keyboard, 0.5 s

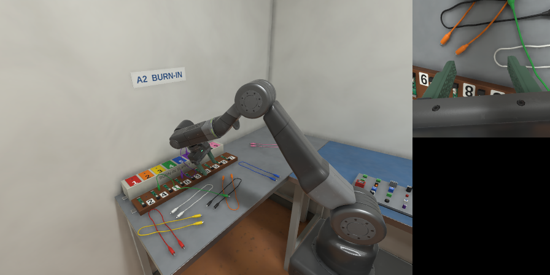R -19 488 780, 41 91 7, -59 33 -74, 70. Base. Camera 1406, -3 39 92, 100 7 0

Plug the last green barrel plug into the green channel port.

> d55 f18 s75 k26 q10 l13
